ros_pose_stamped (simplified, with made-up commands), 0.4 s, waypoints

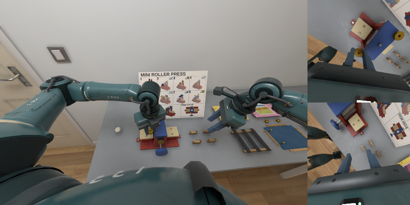R 439 -111 213, 1 35 -94, 100 0 1, 46. L 354 127 172, 1 1 -100, 72 -70 0, 25. Base. Camera 107 26 598, 68 23 -70, 32 -95 0
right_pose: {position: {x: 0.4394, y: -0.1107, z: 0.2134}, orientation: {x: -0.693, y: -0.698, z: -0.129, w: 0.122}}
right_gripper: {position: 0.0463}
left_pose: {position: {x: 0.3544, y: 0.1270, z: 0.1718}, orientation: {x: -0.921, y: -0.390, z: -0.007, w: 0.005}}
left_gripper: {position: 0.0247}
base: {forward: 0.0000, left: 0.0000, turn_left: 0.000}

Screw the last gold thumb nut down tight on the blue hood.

right_pose: {position: {x: 0.4392, y: -0.1108, z: 0.2133}, orientation: {x: -0.693, y: -0.698, z: -0.130, w: 0.123}}
left_pose: {position: {x: 0.3558, y: 0.0844, z: 0.1701}, orientation: {x: -0.891, y: -0.454, z: -0.007, w: 0.003}}
left_gripper: {position: 0.0003}
